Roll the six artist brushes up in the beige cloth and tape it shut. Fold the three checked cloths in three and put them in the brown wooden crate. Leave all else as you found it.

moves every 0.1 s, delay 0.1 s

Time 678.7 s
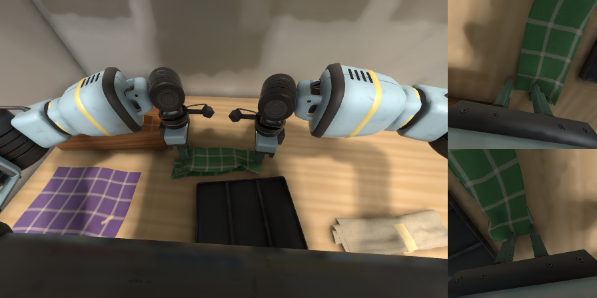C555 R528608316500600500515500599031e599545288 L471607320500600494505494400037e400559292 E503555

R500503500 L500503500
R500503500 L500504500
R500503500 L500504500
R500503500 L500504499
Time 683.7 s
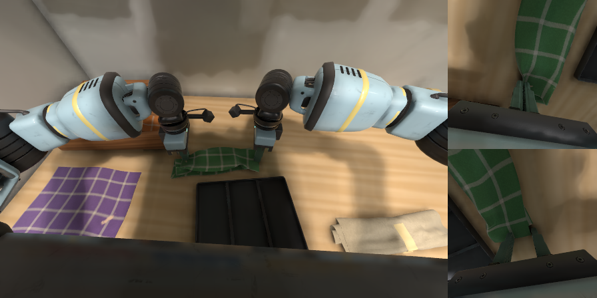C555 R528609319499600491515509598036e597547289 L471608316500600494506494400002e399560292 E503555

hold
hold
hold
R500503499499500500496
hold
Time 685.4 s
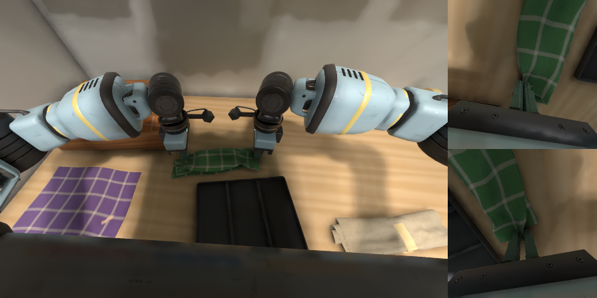C555 R527609316499600491515509598005e597548289 L471608316500600494506494400002e399560292 E503555

R500503498500500500495
R500503497
R500503497
hold
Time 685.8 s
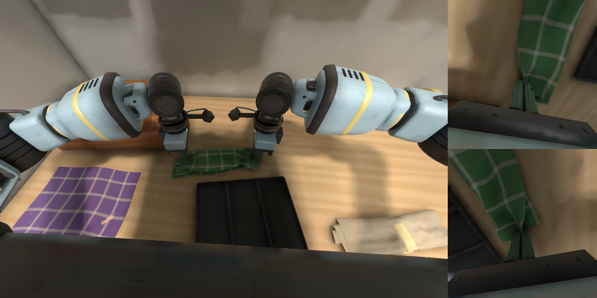C555 R527609316498600492515509598002e598548289 L471608316500600494506494400002e399560292 E503555

hold
hold
R500496499501497499500 L499496501501502500500
R500490499503495499500 L499489502502503500500
R500485499504494499500 L500484502503504500500
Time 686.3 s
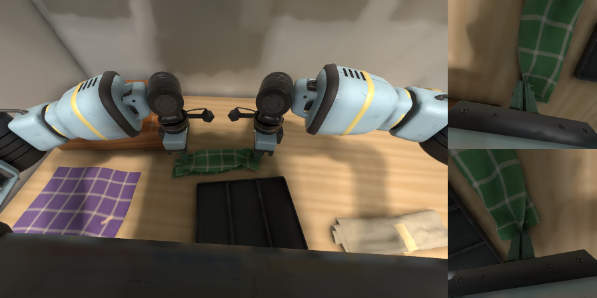C555 R527607315499600493512507599002e598546288 L471606317500600495503495400002e399559292 E503555

R501484500503495500500 L500484501503504500500
R501485500503495500500 L500484502503504500500
R500485500504495499500 L500484502503504500500
R500482500504497499500 L500482501503502500500
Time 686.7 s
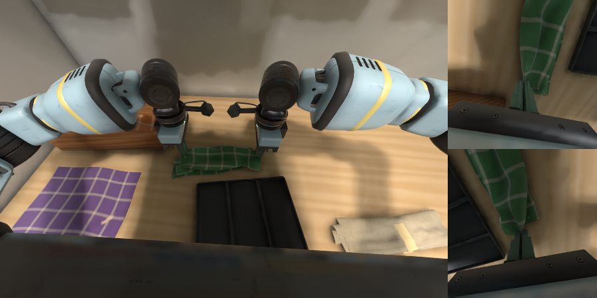C555 R527600315500600499504501600002e599543288 L471599317500600500497500400002e398555292 E503555

R500478501503499500500 L500478501503501500500
R500477501503499500500 L500477501503500500500
R500477500503500500500e501486499 L500477501503500500500
R500477500503500500500e501484499 L500477501502500500500e501485502
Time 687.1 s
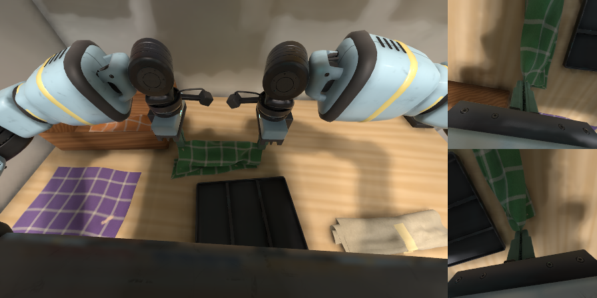C555 R527590315501600504503496600002e599537288 L471589317500600504497504400002e398551293 E503555

R500477501502500500500 L500477501502500500500e498479501
R500477501502500500500 L500477501503500500500e497476500
R500478501503500500500 L500477500503500500500e499479500
R500477500504500500500 L501477499503500500500
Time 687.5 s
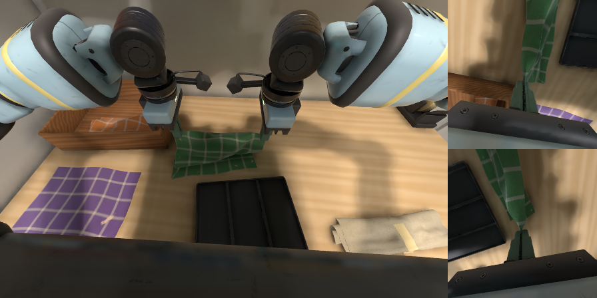C555 R527581316500600508503492600002e600532287 L471579318500600508497508400002e398542293 E503555

R500477499504500500500 L501477499504500499500
R500477498503500499500 L500477499504500500500e500482499
R499477498503500499500 L499476499503500500500e498474497
R499477499504500500500 L500477499503500500500
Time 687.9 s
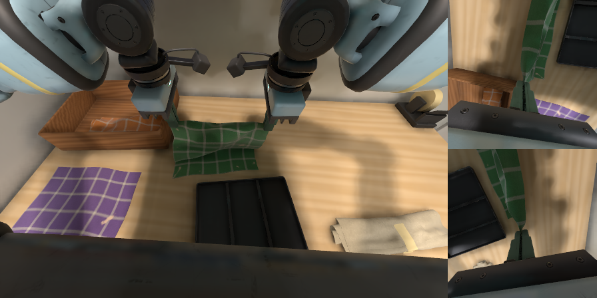C555 R527570315501599513503487599002e599526286 L471569317500599513497513401002e398534293 E503555

R500477499504500500500 L500477499504500500500
R501477499503500500500 L501477498504500500500e501481497
R500478499503500500500 L500477499503500500500e499477495
R500480498503500500500 L500480499503500500500e498481495
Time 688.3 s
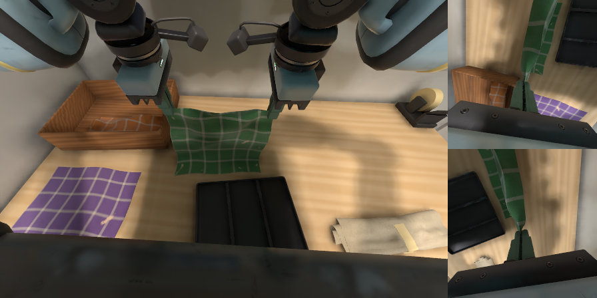C555 R527560314501598518503482598002e599521285 L471559316500598518497518402002e397525291 E503555

R499482498503500500500 L500482498e500487497
R500484498502500500500 L500483498502500499500e501491498
R500484498502500500500 L500484499503500500500e501491498
R500484499503500500500 L500484499503500500500e500485495
